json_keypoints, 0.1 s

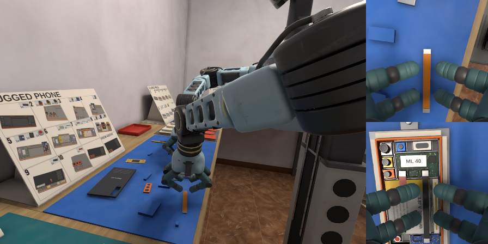R 387 13 27, 1 29 -96, 100 -5 0, 13, tips 19 -14 109, 19 15 109, -19 15 109, -19 -14 109. L 323 204 30, 6 -30 -95, -98 -20 0, 15, tips 19 15 109, 19 -15 109, -19 -16 109, -19 16 109. Base. Camera 238 708 326, 20 -96 -21, -97 -21 6
{"right": {"points": [386.2, -21.2, 141.7, 371.0, 14.0, 26.8, 403.7, 12.5, 26.7], "thumb": [18.6, -14.4, 109.2], "index": [18.6, 14.6, 108.8], "middle": [-18.6, 14.7, 108.9], "ring": [-18.6, -14.1, 108.9]}, "left": {"points": [315.4, 239.0, 143.9, 305.7, 200.2, 29.5, 339.8, 207.0, 29.6], "thumb": [18.6, 15.5, 109.3], "index": [18.6, -15.5, 109.0], "middle": [-18.6, -16.0, 109.1], "ring": [-18.6, 16.2, 108.9]}, "base": [0.0, 0.0, 0.000]}

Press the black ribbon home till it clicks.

{"right": {"points": [386.7, -17.6, 139.5, 370.4, 18.0, 24.8, 403.9, 17.5, 24.8], "thumb": [18.6, -14.2, 109.3], "index": [18.6, 14.9, 109.0], "middle": [-18.6, 15.0, 109.1], "ring": [-18.6, -14.8, 109.0]}, "left": {"points": [315.2, 238.7, 144.0, 305.3, 199.8, 29.5, 339.8, 206.7, 29.6], "thumb": [18.6, 15.6, 109.4], "index": [18.6, -15.8, 109.1], "middle": [-18.6, -15.9, 109.2], "ring": [-18.6, 15.5, 108.1]}, "base": [0.0, -0.1, 0.000]}
